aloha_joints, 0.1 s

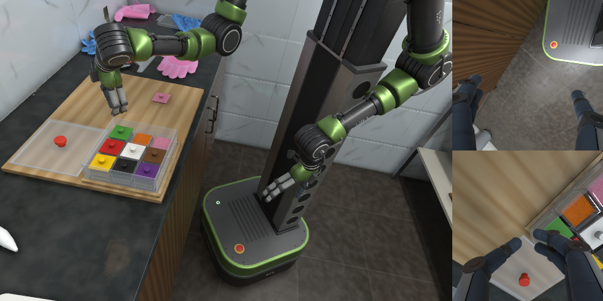R joints -21 19 86 -41 -104 -97, 567 -110 974, 0 0 -100, -30 95 1, 17, tips 0 -17 145, 12 16 146, -12 17 146. L joints 2 -50 111 -1 -80 -2, 122 223 787, 38 0 -93, -93 0 -38, 126, tips 0 75 145, 12 -74 147, -12 -74 147. Torso joints 745. Base. Camera 597 633 1537, -35 -61 -71, -91 39 12
[0.038, -0.866, 1.944, -0.013, -1.391, -0.033, 1.00, 0.000, 0.075, 0.145, 0.012, -0.074, 0.147, -0.012, -0.074, 0.147, -0.361, 0.331, 1.504, -0.715, -1.810, -1.700, 0.13, 0.000, -0.017, 0.145, 0.012, 0.016, 0.146, -0.012, 0.017, 0.146, 0.745, 0.000, 0.000, 0.000]

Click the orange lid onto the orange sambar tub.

[0.043, -0.866, 1.944, -0.014, -1.390, -0.037, 1.00, 0.000, 0.075, 0.145, 0.012, -0.074, 0.147, -0.012, -0.074, 0.147, -0.208, 0.246, 1.614, -0.677, -1.650, -1.932, 0.11, 0.000, -0.016, 0.145, 0.012, 0.015, 0.146, -0.012, 0.016, 0.146, 0.745, 0.000, 0.000, 0.000]
